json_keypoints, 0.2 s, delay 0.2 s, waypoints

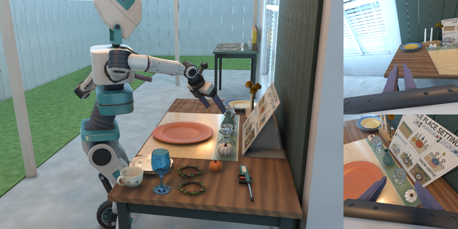R 475 -410 216, 57 27 -77, 43 -90 0, 92. L 326 482 179, 94 -22 -27, -23 -97 0, 16. Base. Camera -71 -1849 679, 22 93 -31, 97 -24 -3
{"right": {"points": [406.6, -443.1, 308.4, 451.5, -359.6, 216.0, 499.3, -461.0, 215.5]}, "left": {"points": [213.9, 508.8, 211.4, 322.2, 464.5, 179.2, 330.5, 499.3, 179.3]}, "base": [0.0, 0.0, 0.000]}

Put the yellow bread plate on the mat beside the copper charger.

{"right": {"points": [405.4, -444.8, 308.4, 450.4, -361.2, 216.0, 498.2, -462.7, 215.6]}, "left": {"points": [216.1, 508.7, 211.3, 324.0, 463.4, 179.2, 332.6, 498.2, 179.1]}, "base": [0.0, 0.0, -0.187]}
